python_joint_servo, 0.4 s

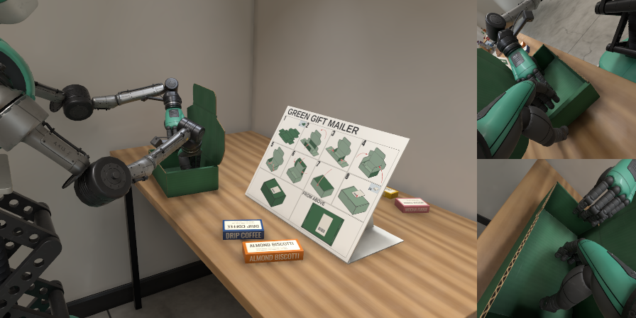R joints 45 13 -36 78 53 -71 -47, 557 -9 797, 10 -1 -99, 26 97 1, 80, tips 14 -2 124, 21 93 126, 4 94 125, -13 95 121, -28 96 106. L joints 63 18 -29 51 71 -102 -91, 575 163 859, 1 1 -100, 31 95 1, 45, tips 15 -20 124, 21 -82 125, 4 -77 125, -12 -76 122, -28 -92 108. Torso joints 240. Base. Camera 82 -1082 1265, 50 80 -32, 85 -53 1
right.servo_j([0.786, 0.225, -0.629, 1.354, 0.933, -1.247, -0.813])
right.gripper.move(0.080)
right.move_thumb(0.014, -0.002, 0.124)
right.move_index(0.021, 0.093, 0.126)
right.move_middle(0.004, 0.094, 0.125)
right.move_ring(-0.013, 0.095, 0.121)
right.move_little(-0.028, 0.096, 0.106)
left.servo_j([1.106, 0.306, -0.500, 0.897, 1.231, -1.787, -1.583])
left.gripper.move(0.045)
left.move_thumb(0.015, -0.020, 0.124)
left.move_index(0.021, -0.082, 0.125)
left.move_middle(0.004, -0.077, 0.125)
left.move_ring(-0.012, -0.076, 0.122)
left.move_little(-0.028, -0.092, 0.108)
torso.move(0.240)
base.move(0.000, 0.000, 0.000)

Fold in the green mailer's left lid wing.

right.servo_j([0.776, 0.221, -0.634, 1.320, 0.937, -1.229, -0.841])
right.gripper.move(0.079)
right.move_thumb(0.017, 0.002, 0.125)
right.move_index(0.023, 0.096, 0.125)
right.move_ring(-0.013, 0.094, 0.122)
right.move_little(-0.028, 0.097, 0.106)
left.servo_j([1.054, 0.385, -0.377, 1.079, 1.251, -1.775, -1.192])
left.gripper.move(0.040)
left.move_index(0.021, -0.075, 0.125)
left.move_middle(0.004, -0.075, 0.125)
left.move_little(-0.027, -0.086, 0.109)
